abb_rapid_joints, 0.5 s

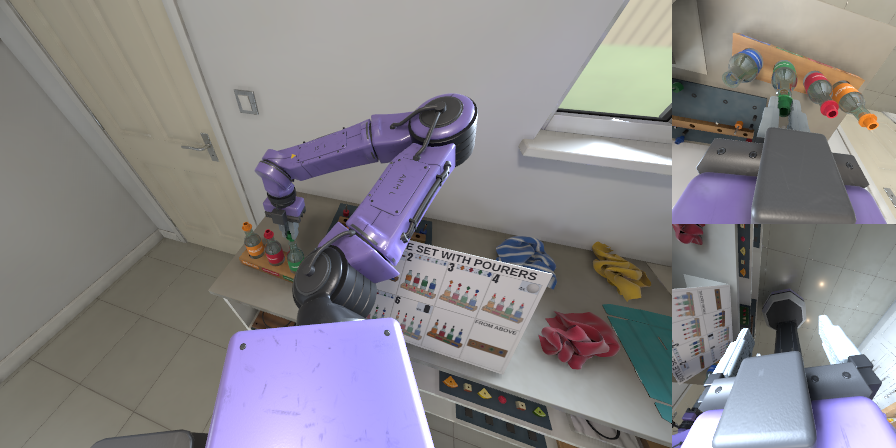R joints 142 19 59 83 103 110 -166, 483 -73 433, 0 0 -100, 0 -100 0, 94. L joints 126 30 -107 134 91 -79 109, -37 528 219, 0 0 -100, -94 34 0, 18. Torso joints 826. Base. Head 85 46. Camera 57 81 703, 6 69 -72, 100 -9 0
T_ROB_R: MoveAbsJ [142.5,19.1,59.5,82.8,103.3,110.2,-165.5], vmax, fine, tool0;
T_ROB_R: g_MoveTo 94.0;
T_ROB_L: MoveAbsJ [126.2,30.0,-106.8,133.7,91.0,-79.3,109.0], vmax, fine, tool0;
T_ROB_L: g_MoveTo 17.8;
Set_torso [825.9];
Set_base [0.0,0.0,0.0];
Set_head [84.9,45.7];

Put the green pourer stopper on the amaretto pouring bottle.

T_ROB_L: MoveAbsJ [126.6,32.0,-103.5,134.1,92.8,-75.5,106.1], vmax, fine, tool0;
T_ROB_L: g_MoveTo 0.0;
Set_base [0.1,0.0,0.0];
Set_head [84.8,45.7];
